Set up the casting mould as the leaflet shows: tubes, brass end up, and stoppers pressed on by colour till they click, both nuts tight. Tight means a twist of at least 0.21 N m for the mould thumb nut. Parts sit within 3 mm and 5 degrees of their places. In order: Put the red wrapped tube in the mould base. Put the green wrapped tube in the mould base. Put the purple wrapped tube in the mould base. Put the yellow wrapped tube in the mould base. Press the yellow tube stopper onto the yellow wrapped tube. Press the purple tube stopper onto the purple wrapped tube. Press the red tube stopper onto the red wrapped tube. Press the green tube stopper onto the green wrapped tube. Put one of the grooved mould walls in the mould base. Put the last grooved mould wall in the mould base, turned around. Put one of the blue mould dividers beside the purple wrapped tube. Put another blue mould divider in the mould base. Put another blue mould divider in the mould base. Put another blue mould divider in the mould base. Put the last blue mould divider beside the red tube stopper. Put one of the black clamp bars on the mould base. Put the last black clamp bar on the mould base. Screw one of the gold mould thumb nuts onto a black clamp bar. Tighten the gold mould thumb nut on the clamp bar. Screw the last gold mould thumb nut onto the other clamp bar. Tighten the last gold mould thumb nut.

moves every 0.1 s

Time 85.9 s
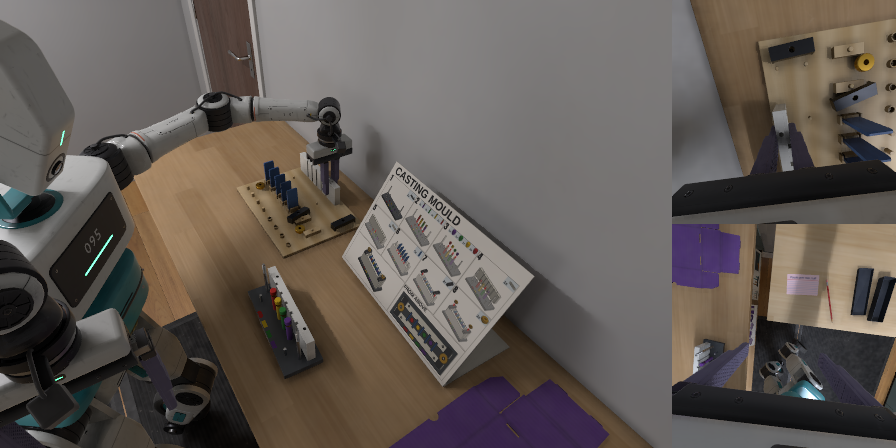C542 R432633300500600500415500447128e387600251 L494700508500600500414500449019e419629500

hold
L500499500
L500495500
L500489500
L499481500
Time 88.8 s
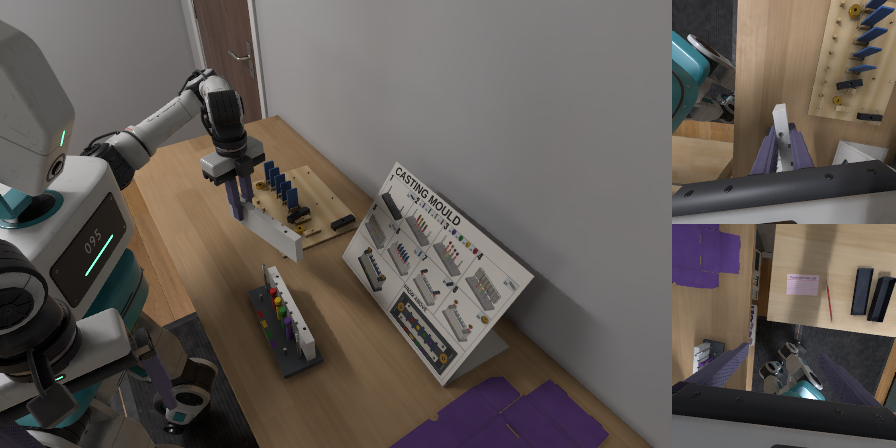C542 R432633300500600500415500447128e387600251 L446661430499600501572500569019e418613499

L509512452499533499500
L512518452499522499500
L514525453499511499500
L514532460499504499500
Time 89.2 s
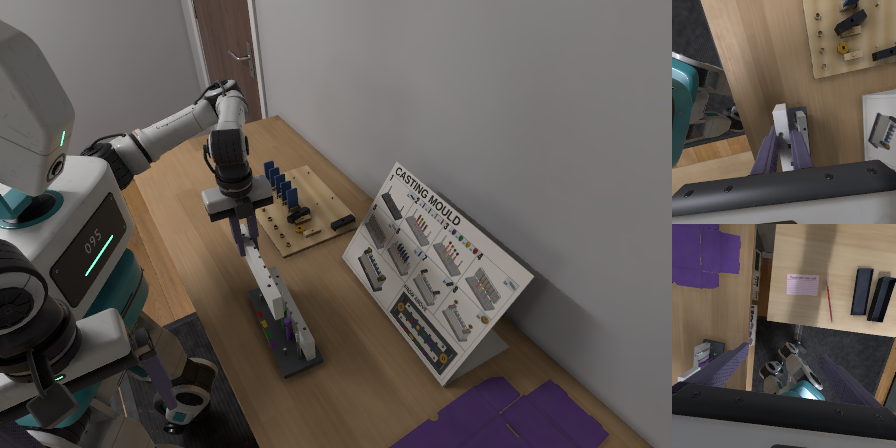C542 R432633300500600500415500447128e387600251 L451670409500600501589500545019e433614483

L513536469
L509538479
L506536488e507515493
L504527495e503511498
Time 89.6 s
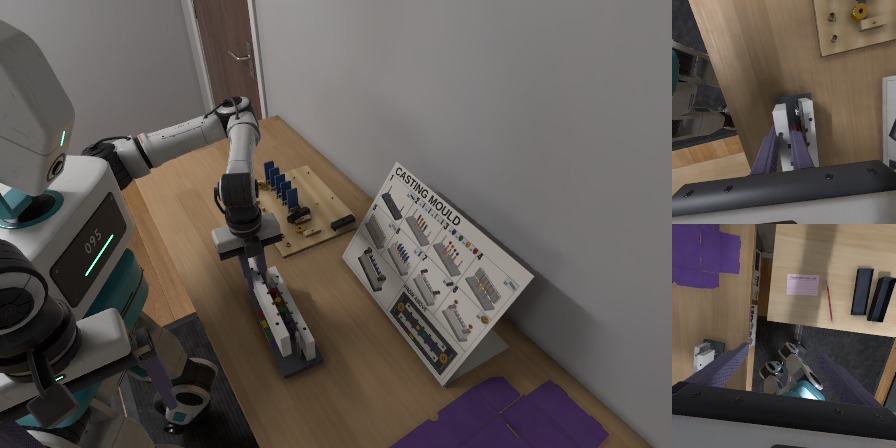C542 R432633300500600500415500447128e387600251 L454686401500600501589500545019e440620474

L502516498e501507500
L500507499e499502503
hold
hold
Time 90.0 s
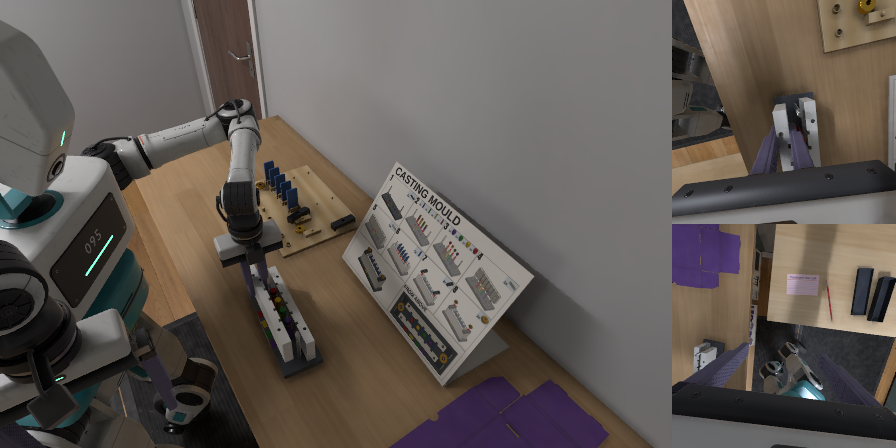C542 R432633300500600500415500447128e387600251 L454690401500600500589500546019e440622474

hold
L503502503499500500500
L505506505
L503508503
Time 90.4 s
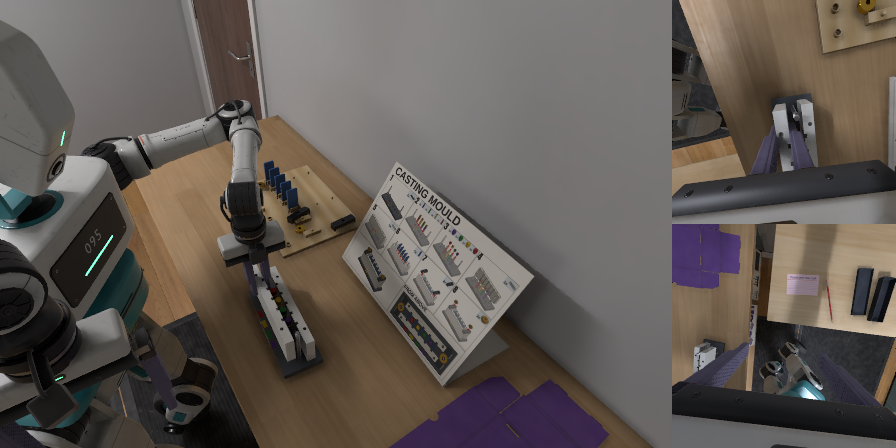C542 R432633300500600500415500447128e387600251 L456691402500600500589500546019e440623475

L501508500
L500511500
L500515501
L500513500
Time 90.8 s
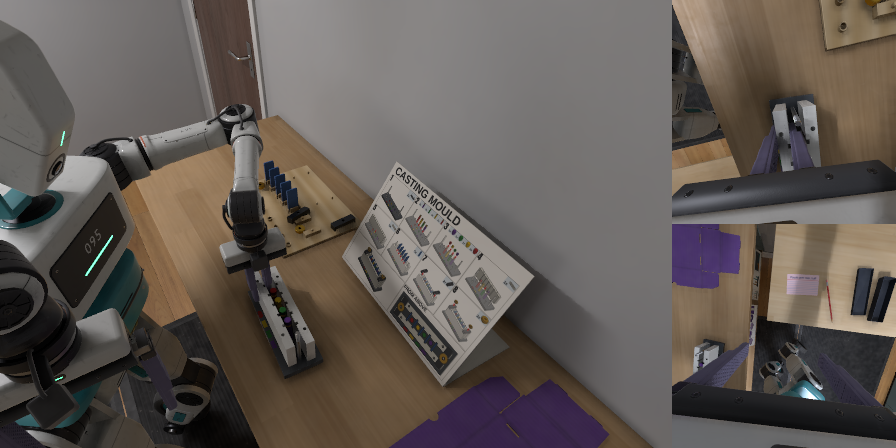C542 R432633300500600500415500447128e387600251 L456697402500600500589500545019e440625476

L501508500
L500504500
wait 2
L500502500499500500515
L500502500500500500507
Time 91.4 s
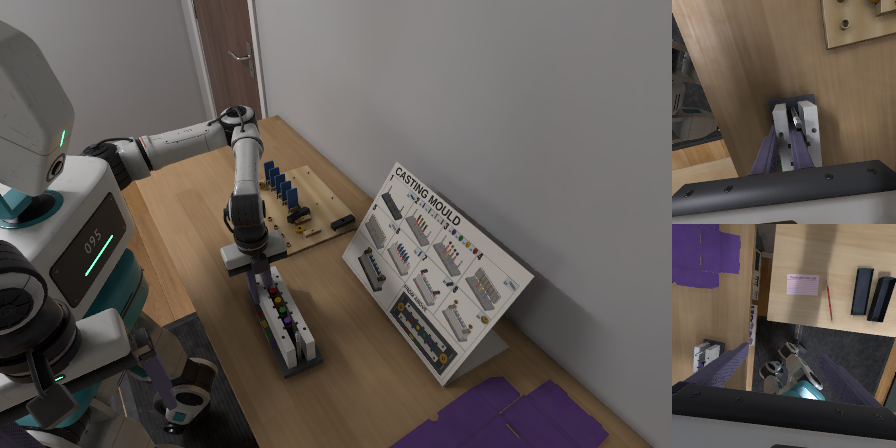C542 R432633300500600500415500447128e387600251 L456698402500600500589500545019e440626475

hold
hold
L500500500
L500493500
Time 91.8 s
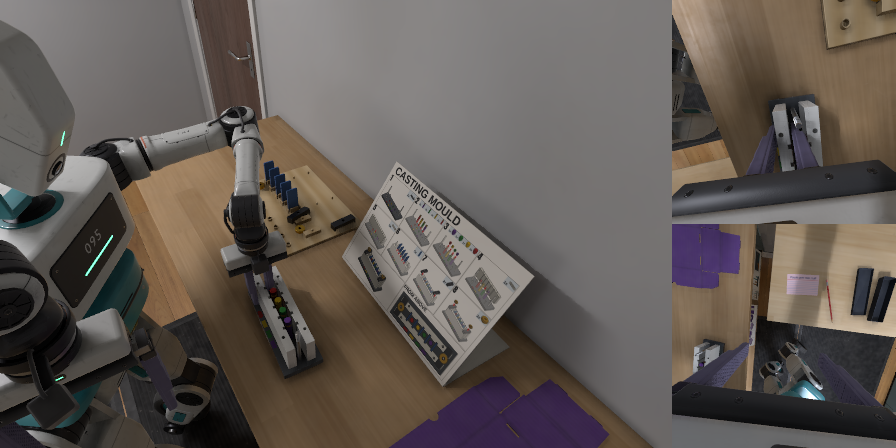C542 R432633300500600500415500447128e387600251 L456699402500600500589500545026e440627475

L500484500
L500477500
L500473500
L500470501500501500500
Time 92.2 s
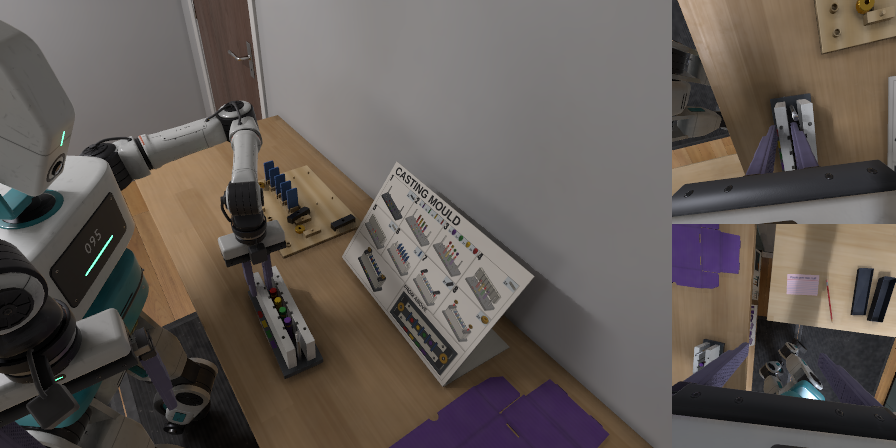C542 R432633300500600500415500447128e387600251 L456689402500600500589500545026e440622475

L501469505500502500503
L505469516500505500500
L508471530500511500500
L511480544500520501500
